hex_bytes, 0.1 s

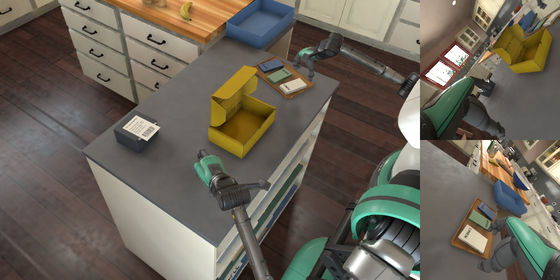R 376 898 1129, 8 100 5, -45 -1 89, 68, tips 15 5 125, 23 88 126, 6 88 125, -9 40 66, -22 39 60. L -11 850 589, -27 91 31, 23 37 -90, 92, tips 15 7 124, 24 -100 125, 6 -100 125, -10 -40 66, -21 -40 60. Base. Camera 1871, 0 76 65, 100 0 0

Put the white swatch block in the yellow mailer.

80080080080080080049E8008008008008008008008008008008008008008008008008008008008008000AB80080080080080080080080080080080080080080080081D7FA801
